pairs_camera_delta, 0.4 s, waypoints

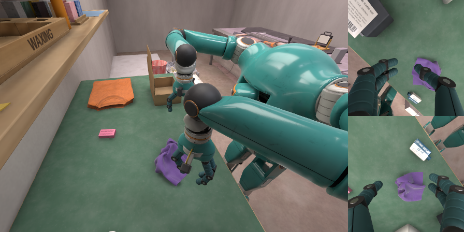R 37 -15 672, -1 79 61, 90 28 -35, 97, tips 0 -59 146, 12 56 147, -12 56 147. L 50 159 447, -2 79 61, -90 -28 34, 34, tips 0 26 146, 12 -25 147, -12 -25 147. Base. Camera 585, 1 -79 -62

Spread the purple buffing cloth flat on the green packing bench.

R: position x=+11 y=+35 z=-1 rotation rx=+0.1 ry=+0.7 rz=+0.6 grip=-26 thumb thumb_x=+0 thumb_y=+11 thumb_z=+0 index index_x=+0 index_y=-18 index_z=+0 middle middle_x=+0 middle_y=-18 middle_z=+0 | L: position x=-13 y=+8 z=+34 rotation rx=+0.0 ry=+0.4 rz=+0.4 grip=+1 thumb thumb_x=+0 thumb_y=+0 thumb_z=+0 index index_x=+0 index_y=+0 index_z=+0 middle middle_x=+0 middle_y=+0 middle_z=+0
